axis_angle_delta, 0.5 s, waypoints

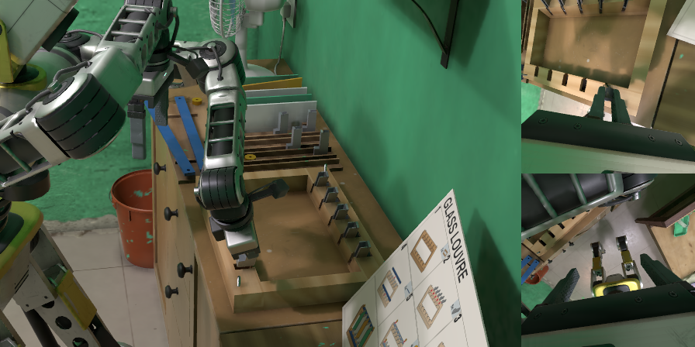R 278 -24 326, 0 0 -100, 0 -100 0, 110. L 443 16 106, 15 51 -85, 37 -82 -43, 13. Base. Camera 638 -1161 941, -13 86 -50, 98 18 5

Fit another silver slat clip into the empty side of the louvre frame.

right position: 0.1 0.0 0.0; rotation: -0.14 -0.99 -0.06 0.1
left position: -0.2 0.1 -0.4; gripper: 0.0
base: -0.1 0.0 0.0
